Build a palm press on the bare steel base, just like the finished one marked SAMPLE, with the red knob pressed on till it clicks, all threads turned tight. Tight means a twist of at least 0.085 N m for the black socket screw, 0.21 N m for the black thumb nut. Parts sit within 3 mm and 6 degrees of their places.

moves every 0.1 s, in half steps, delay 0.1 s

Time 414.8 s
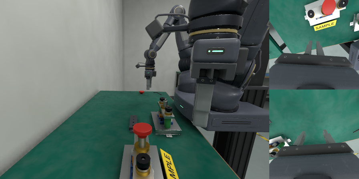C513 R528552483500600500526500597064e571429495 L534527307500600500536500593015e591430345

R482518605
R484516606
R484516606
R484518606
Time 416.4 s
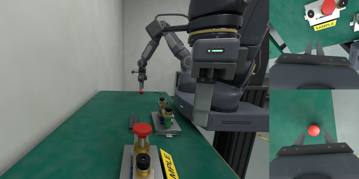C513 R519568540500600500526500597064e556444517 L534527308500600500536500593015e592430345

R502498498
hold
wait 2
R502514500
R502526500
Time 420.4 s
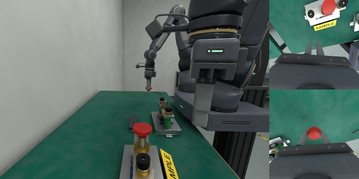C513 R529551476500600501526499597046e571428491 L534527307500600500536500593015e592430345

R520472393
R518472393
R518474395
R518472395
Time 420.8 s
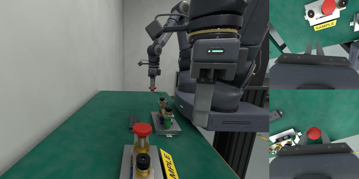C513 R533545450500600501526499597046e574426479 L534527307500600500536500593015e592430345

R520472393
R522474393
R522474393
R520474393
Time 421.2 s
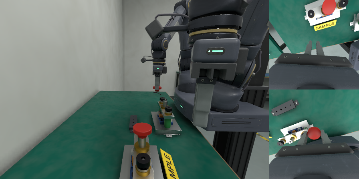C513 R537539427500600501526499597046e576427468 L534527307500600500536500593015e592430345

R518476393
R520480395
R519488403
R513510435
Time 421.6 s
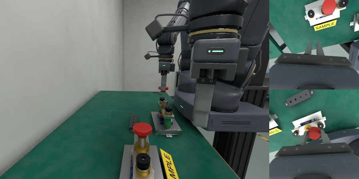C513 R541535404500600501526499597046e576429455 L534527307500600500536500593015e592430345

R506530466
R503526491
hold
hold
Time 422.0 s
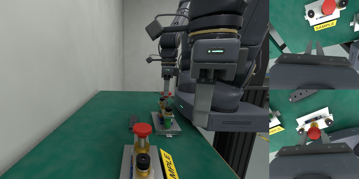C513 R541540400500600500526500597046e575431450 L534527307500600500536500593015e592430345

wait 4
R503500504
hold
hold
hold
R500500502
R502504502
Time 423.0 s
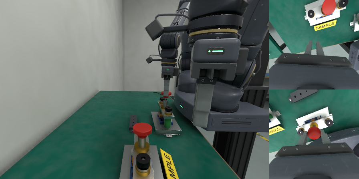C513 R541540400500600500526500597046e575431450 L534527307500600500536500593015e592430345

R502508502
R502510502
R502510502
R502508502
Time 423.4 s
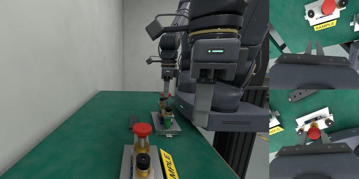C513 R541542400500600500526500597046e575432449 L534527307500600500536500593015e592430345

R502508502
R500508502
R501510504
R502510502
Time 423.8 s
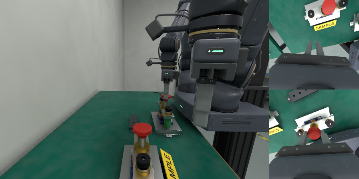C513 R541544400500600500526500597046e574433448 L534527307500600500536500593015e592430345

R502512502
R502516502
R503520504
R500500502
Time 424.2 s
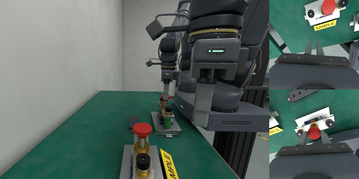C513 R541544400500600500526500597046e574433448 L534527307500600500536500593015e592430345

hold
hold
hold
hold
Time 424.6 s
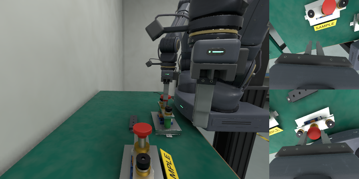C513 R541544400500600500526500597046e574433448 L534527307500600500536500593015e592430345

R502500502
hold
R502498502
R502496502
R500494502
R500490502
hold
